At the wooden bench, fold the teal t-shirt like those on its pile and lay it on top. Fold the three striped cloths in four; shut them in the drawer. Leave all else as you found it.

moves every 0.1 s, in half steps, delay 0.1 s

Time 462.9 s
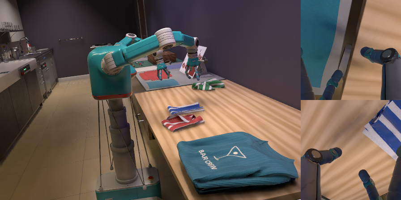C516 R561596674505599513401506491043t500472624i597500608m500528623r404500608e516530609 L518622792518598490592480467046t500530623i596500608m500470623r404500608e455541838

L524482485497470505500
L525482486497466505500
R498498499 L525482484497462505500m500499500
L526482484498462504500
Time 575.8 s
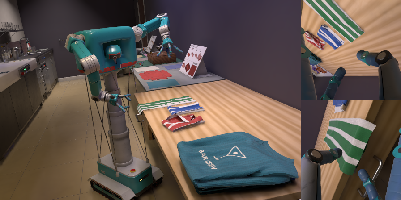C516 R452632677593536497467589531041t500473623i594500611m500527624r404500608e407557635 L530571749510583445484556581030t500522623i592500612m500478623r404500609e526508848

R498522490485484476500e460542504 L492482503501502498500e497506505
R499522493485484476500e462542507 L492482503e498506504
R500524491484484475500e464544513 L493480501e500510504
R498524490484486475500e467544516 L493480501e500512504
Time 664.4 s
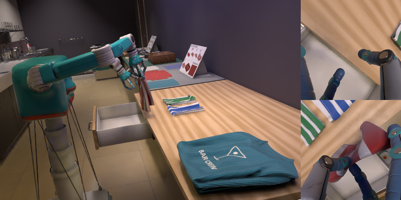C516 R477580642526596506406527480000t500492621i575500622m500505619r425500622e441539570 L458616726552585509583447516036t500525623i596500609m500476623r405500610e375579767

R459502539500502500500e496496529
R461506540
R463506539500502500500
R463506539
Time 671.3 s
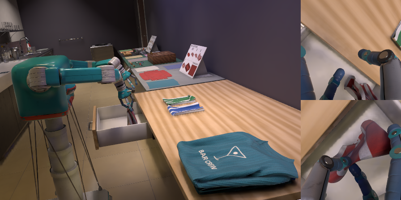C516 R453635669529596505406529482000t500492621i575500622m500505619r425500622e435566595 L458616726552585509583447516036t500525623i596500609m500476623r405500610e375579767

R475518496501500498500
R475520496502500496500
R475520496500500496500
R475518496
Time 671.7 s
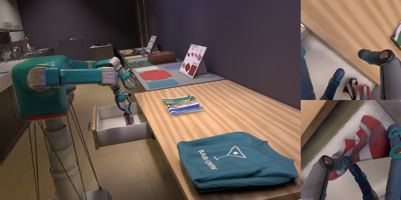C516 R448640668531595506407532483000t500492621i575500622m500505619r425500622e435568595 L458616726552585509583447516036t500525623i596500609m500476623r405500610e375579767

R475518496499500497500
R478518495
R475518496501500498500
R475520496502500496500
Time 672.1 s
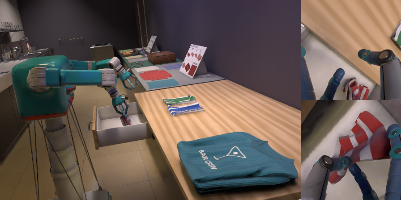C516 R443645667533594506407534483000t500492621i575500622m500505619r425500622e435570595 L458616726552585509583447516036t500525623i596500609m500476623r405500610e375579767

R478520495
R477518497
R477520497501500498500
R475520496
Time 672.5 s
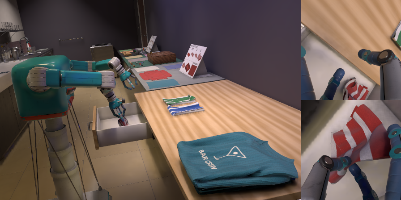C516 R438649666535594507408535483000t500492621i575500622m500505619r425500622e434573596 L458616726552585509583447516036t500525623i596500609m500476623r405500610e375579767

R478518495499500497500
R482514495
R486510497
R489506499
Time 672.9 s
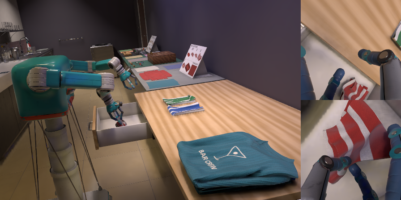C516 R434654665536593507409537483000t500492622i575500622m500505619r425500622e433576596 L458616726552585509583447516036t500525623i596500609m500476623r405500610e375579767

R494502499
hold
hold
R496500500
R492504498
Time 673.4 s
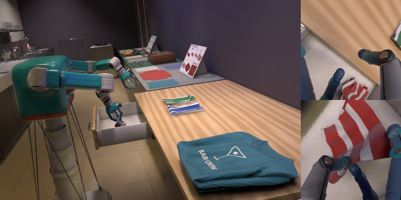C516 R433655665536593507409537483000t500492622i575500622m500505619r425500622e432577597 L458616726552585509583447516036t500525623i596500609m500476623r405500610e375579767

R488510498
R486512497
R483514498499500502500
R481514497
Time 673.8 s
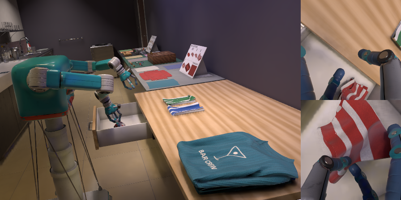C516 R431656665536593507409537483000t500492622i575500622m500505619r425500622e432579597 L458616726552585509583447516036t500525623i596500609m500476623r405500610e375579767

R481514497501500503500
R481514497
R481514497
R483514498499500502500
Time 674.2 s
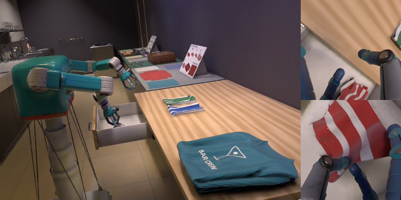C516 R427661664535594507408535483000t500492621i575500622m500505619r425500622e430581597 L458616726552585509583447516036t500525623i596500609m500476623r405500610e375579767

R484514496
R484516496499500502500
R484516496501500503500
R483514498500500504500
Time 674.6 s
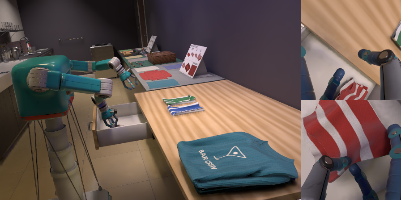C516 R424664663534594506408534483000t500492621i575500622m500505619r425500622e429584598 L458616726552585509583447516036t500525623i596500609m500476623r405500610e375579767

R481514497500500504500
R481514497500500504500
R484514496498500504500
R484514496498500504500e494506506
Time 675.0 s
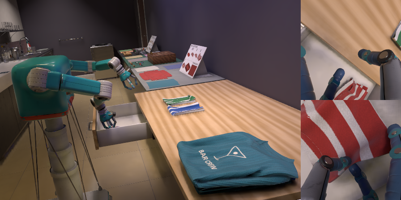C516 R420668663530595506407531483000t500492621i575500622m500505619r425500622e428587598 L458616726552585509583447516036t500525623i596500609m500476623r405500610e375579767

R486514497500500504500
R488512498500500504500
R489508499
R491504500
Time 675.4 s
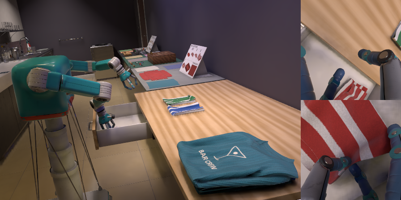C516 R417672662527596505406528482000t500492621i575500622m500505619r425500622e427589598 L458616726552585509583447516036t500525623i596500609m500476623r405500610e375579767

hold
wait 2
R500498500
R503498499499500497500
R504500500501500494500
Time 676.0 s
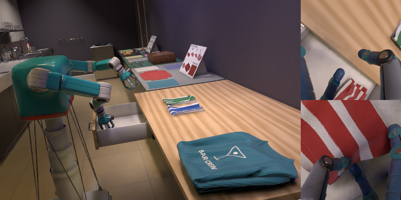C516 R416673662527596505406528482000t500492621i575500622m500505619r425500622e426589599 L458616726552585509583447516036t500525623i596500609m500476623r405500610e375579767

R504500500502500492500
R504500500502500492500
R506498501502500492500
R506500501501500489500
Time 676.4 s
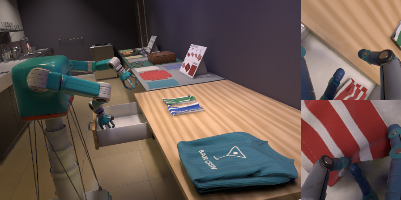C516 R418673662532594506407533483000t500492621i575500622m500505619r425500622e426590599 L458616726552585509583447516036t500525623i596500609m500476623r405500610e375579767

R506500501501502489500
R506500501500502491500
R506500501502500492500
R506500501502500492500
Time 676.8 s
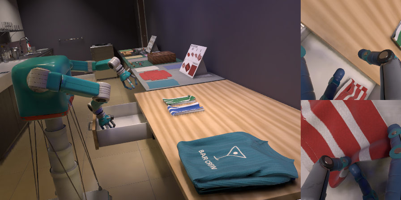C516 R420673663539592507410539484000t500492621i575500622m500505619r425500622e425590600 L458616726552585509583447516036t500525623i596500609m500476623r405500610e375579767

R506500501502500492500
R504500500501500494500
R503500499500500496500
hold
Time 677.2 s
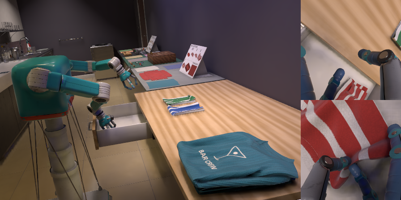C516 R421674663544590508412545484000t500492622i575500622m500505619r425500622e424590601 L458616726552585509583447516036t500525623i596500609m500476623r405500610e375579767

hold
hold
R498498499501500503500
R496496500500500504500
R492496498498500508500
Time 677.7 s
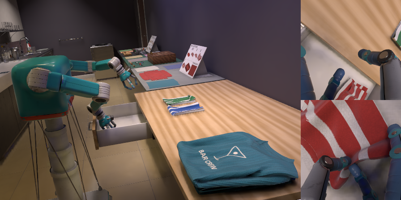C516 R421674663544589508412545484000t500492622i575500622m500505619r425500622e424590601 L458616726552585509583447516036t500525623i596500609m500476623r405500610e375579767

R489498499497500510500
R489498499499500511500
R489496499499500511500
R492496498498500508500
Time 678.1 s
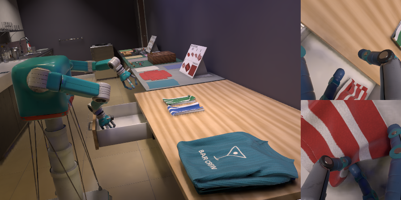C516 R419674663538592507409538483000t500492622i575500622m500505619r425500622e425590600 L458616726552585509583447516036t500525623i596500609m500476623r405500610e375579767

R495498497500500504500
R498498499501500503500
hold
hold
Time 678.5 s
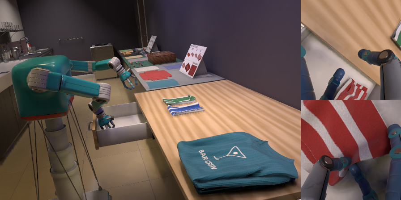C516 R418674662534594506408534483000t500492621i575500622m500505619r425500622e426590599 L458616726552585509583447516036t500525623i596500609m500476623r405500610e375579767

hold
Rt500522483i502500499m500473477r498500499
Rt500510492i510500495m500488491r490500495
Rt500494500i512500494m500508502r488500494
Rt500488502i514500491m500516505r486500491
Rt500487502i510500493m500519505r490500493
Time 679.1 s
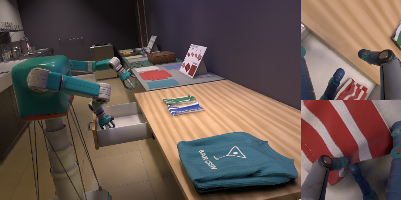C516 R418674662533594506407534483001t500491621i583500618m500505618r417500618e426590599 L458616726552585509583447516036t500525623i596500609m500476623r405500610e375579767

Rt500491502i505500496m500513504
Rt500497500i504500496m500505501
Ri504500497r497500497
Rt500501500i505500496r497500497
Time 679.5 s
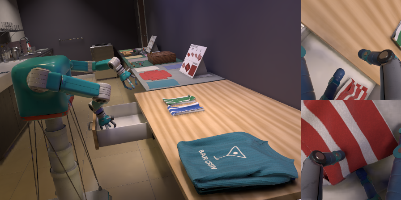C516 R418674662533594506407534483029t500479623i591500613m500521623r408500613e426590599 L458616726552585509583447516036t500525623i596500609m500476623r405500610e375579767

Rr497500497
hold
Rr497500497
hold
R496494500499500502500
R494486499498500508500
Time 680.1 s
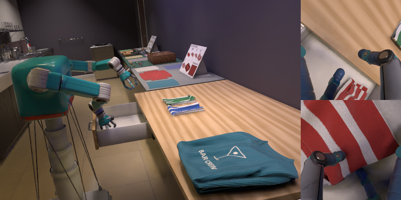C516 R418674662533594506407534483028t500479623i596500609m500521623r409500613e426590599 L458616726552585509583447516036t500525623i596500609m500476623r405500610e375579767

R494474499499500511500
R494466499499500511500
R498460499498500508500t500499500
R504456500497500505500
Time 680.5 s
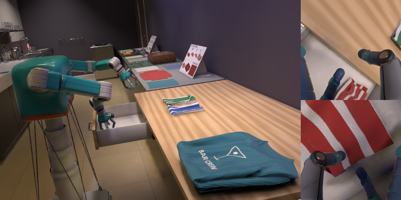C516 R417668662526596505405527483028t500479623i596500609m500521623r409500613e427588598 L458616726552585509583447516036t500525623i596500609m500476623r405500610e375579767

R505456503
R506456501
R509456500m500501500
R511458501e511470497
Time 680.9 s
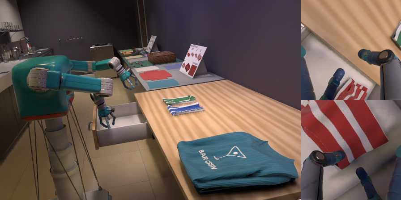C516 R418660662524597504405525483029t500479623i596500609m500521623r409500613e430583597 L458616726552585509583447516036t500525623i596500609m500476623r405500610e375579767

R511458501t500499500e511470497
R511458501501500498500e511472497
R512458499502500496500t500499500m500501500
R516458499
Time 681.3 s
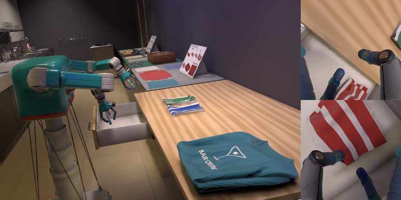C516 R421651662525597505405526483031t500478623i596500609m500522623r409500613e433576596 L458617726552585509583447516036t500525623i596500609m500476623r405500610e375579767

R517460498500500496500t500499500m500501500
R517460498
R520462497500500496500t500499500m500501500
R522462496
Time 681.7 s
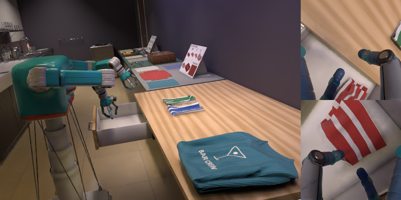C516 R425642662528596505406528483033t500477623i596500609m500523623r409500613e435571594 L458616726552585509583447516036t500525623i596500609m500476623r405500610e375579767

R522464496502500496500t500499500m500501500
R523464494
R522466496499500497500m500501500
R522470496500500496500
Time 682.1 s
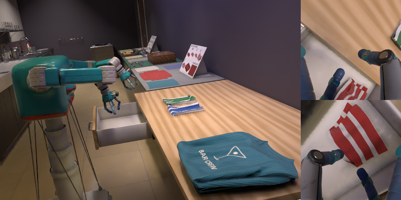C516 R430635661530595506406530483035t500476623i596500609m500524623r409500613e437566592 L458616726552585509583447516036t500525623i596500609m500476623r405500610e375579767

R517476498
R513482498
R508488497
hold
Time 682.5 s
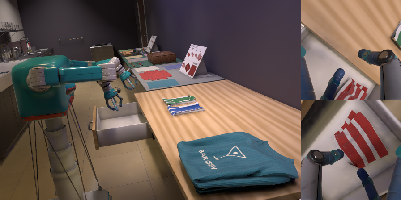C516 R434630661531595506407532483035t500476623i596500609m500524623r409500613e438562590 L458616726552585509583447516036t500525623i596500609m500476623r405500610e375579767

hold
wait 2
B501500500
B509500500
B521500500
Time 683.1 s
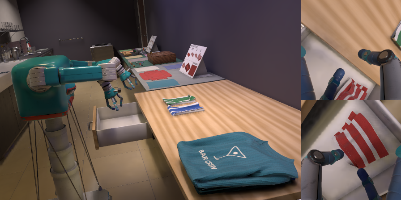C516 R434630661532595506407532483035t500476623i596500609m500524623r409500613e438562590 L458616726552585509583447516036t500525623i596500609m500476623r405500610e375579768

B528500500
B524500500
B513500500
hold
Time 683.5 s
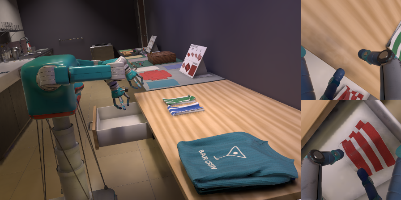C516 R445631663531595506407532483035t500476623i596500609m500524623r409500613e448562591 L469617728552585509584448516036t500525623i596500609m500476623r405500610e385579769

hold
hold
hold
hold
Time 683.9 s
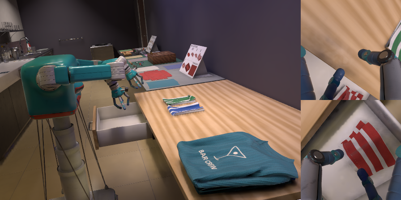C516 R445630662531595506407532483035t500476623i596500609m500524623r409500613e449562591 L469617728552585509583447516036t500525623i596500609m500476623r405500610e386579769

hold
R504494493 L506498489
R512488486 L516498479499500502500
R517484477 L522498466500500504500
